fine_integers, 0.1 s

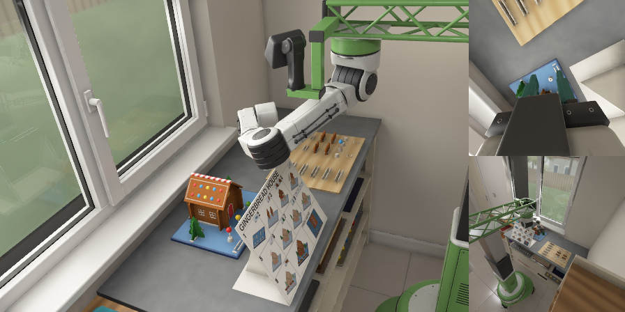R 630 -7 192, 8 -21 -97, -93 33 -15, 38. Base. Camera 38 1234 1052, 45 -73 -52, -88 -46 -11
63022,-658,19151,17484,-25161,3436,3815,0,0,0

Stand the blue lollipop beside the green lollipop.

61121,-5974,19139,15401,-26184,2784,3815,13,4,0
